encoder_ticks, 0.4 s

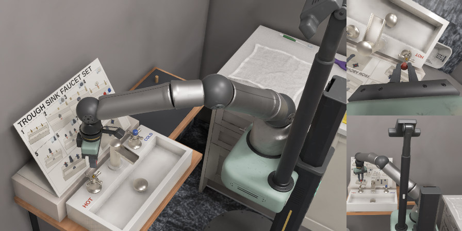R joints -70 51 -40 66 31 74 3, 458 489 213, 0 -1 -100, -49 87 -1, 18. Torso joints 540. Camera -207 1254 1382, 33 -64 -69, -85 -52 7
1250,2624,1592,2803,2401,2884,2080,18,540

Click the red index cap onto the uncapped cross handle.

1252,2651,1607,2809,2412,2849,2080,0,540
